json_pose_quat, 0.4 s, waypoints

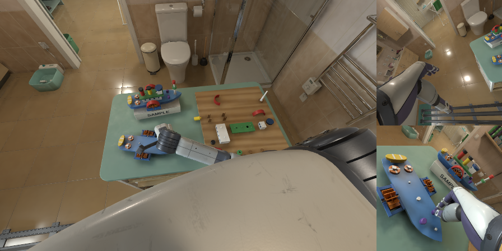R 427 -27 61, 1 0 -100, 100 1 1, 0, tips 15 43 125, 17 53 126, 6 44 70, -10 41 62, -21 40 56. L 336 506 531, 0 0 -100, -100 0 0, 96, tips 15 12 123, 21 -106 124, 4 -106 125, -13 -107 122, -28 -104 102. Base. Head -23 60. Camera 110 -26 707, 46 -19 -87, -39 -92 0
{"right": {"position": [0.427, -0.027, 0.061], "rotation": [0.004, 0.705, 0.709, 0.003], "gripper": 0.000, "thumb": [0.015, 0.043, 0.125], "index": [0.017, 0.053, 0.126], "middle": [0.006, 0.044, 0.070], "ring": [-0.010, 0.041, 0.062], "little": [-0.021, 0.040, 0.056]}, "left": {"position": [0.336, 0.506, 0.531], "rotation": [0.000, -0.707, 0.707, 0.000], "gripper": 0.096, "thumb": [0.015, 0.012, 0.123], "index": [0.021, -0.106, 0.124], "middle": [0.004, -0.106, 0.125], "ring": [-0.013, -0.107, 0.122], "little": [-0.028, -0.104, 0.102]}, "base": [0.000, 0.000, 0.000], "head": [-0.401, 1.048]}

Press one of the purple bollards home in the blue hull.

{"right": {"position": [0.427, -0.027, 0.071], "rotation": [0.002, 0.705, 0.710, 0.001], "thumb": [0.016, 0.052, 0.121], "index": [0.019, 0.042, 0.123], "middle": [0.006, 0.044, 0.065], "ring": [-0.010, 0.042, 0.058], "little": [-0.020, 0.041, 0.054]}, "left": {"position": [0.338, 0.506, 0.532]}, "base": [0.000, 0.000, 0.001], "head": [-0.399, 1.048]}
